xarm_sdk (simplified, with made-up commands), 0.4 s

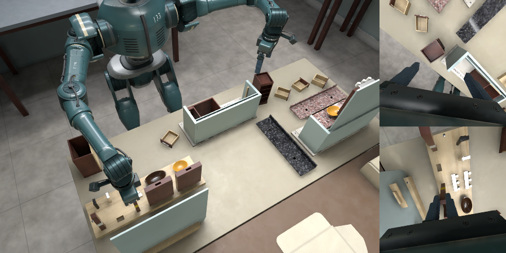R 639 -297 153, 0 0 -100, -100 -1 0, 15. L 395 412 260, 0 -1 -100, 51 -86 1, 110. Base. Camera 1045 -292 1039, -52 28 -81, 47 88 0
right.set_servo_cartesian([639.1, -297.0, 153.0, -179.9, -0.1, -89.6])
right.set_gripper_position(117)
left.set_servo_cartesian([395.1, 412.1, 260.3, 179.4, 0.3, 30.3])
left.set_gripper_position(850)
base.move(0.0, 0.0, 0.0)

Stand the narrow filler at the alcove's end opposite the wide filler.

right.set_servo_cartesian([634.8, -297.0, 174.8, -180.0, 0.0, -89.6])
right.set_gripper_position(74)
left.set_servo_cartesian([395.0, 412.0, 260.3, 179.4, 0.3, 30.3])
